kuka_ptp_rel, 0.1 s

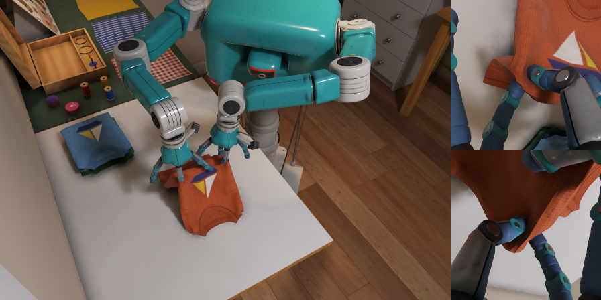R joints 90 33 -66 65 89 -91 21, 582 -114 137, 6 7 -100, 87 49 9, 4, tips 0 -7 124, 84 0 118, 0 11 124, -76 0 122. L joints 107 25 -88 79 -76 74 102, 487 -25 135, 9 -9 -99, 88 47 4, 3, tips 0 9 124, 76 0 122, 0 -7 124, -75 0 122. Torso joints 369. Base. Camera 1150 187 982, -62 -19 -76, -30 96 0

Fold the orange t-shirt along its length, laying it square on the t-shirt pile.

R: PTP_REL {A1 0.16, A2 0.99, A3 0.36, A4 1.52, A5 0.05, A6 -0.18, A7 0.86}
R: GRIP(0.0)
L: PTP_REL {A1 0.47, A2 0.18, A3 0.47, A4 0.26, A5 0.34, A6 0.29, A7 -0.24}
L: GRIP(0.0)
